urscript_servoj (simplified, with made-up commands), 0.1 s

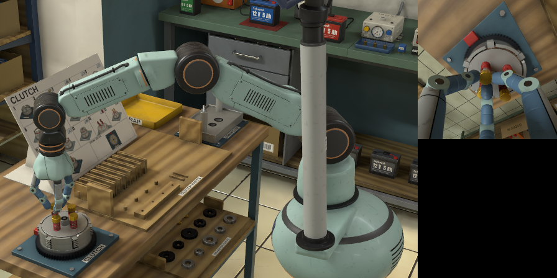R joints -38 50 57 -4 67 -163, 511 401 119, 1 1 -100, -93 -37 -1, 13, tips 0 -20 146, 12 8 145, -8 4 145. Torso joints 294. Base. Camera -476 1502 1049, 41 -79 -46, -88 -47 3
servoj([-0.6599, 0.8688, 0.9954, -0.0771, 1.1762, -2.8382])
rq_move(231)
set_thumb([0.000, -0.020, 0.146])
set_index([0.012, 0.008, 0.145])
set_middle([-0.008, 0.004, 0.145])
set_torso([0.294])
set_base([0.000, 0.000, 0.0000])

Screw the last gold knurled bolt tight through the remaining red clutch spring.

servoj([-0.6595, 0.8737, 0.9897, -0.0759, 1.1811, -2.8391])
rq_move(254)
set_thumb([0.001, -0.006, 0.139])
set_index([0.002, -0.008, 0.137])
set_middle([-0.007, 0.003, 0.144])
set_base([0.000, 0.000, 0.0001])
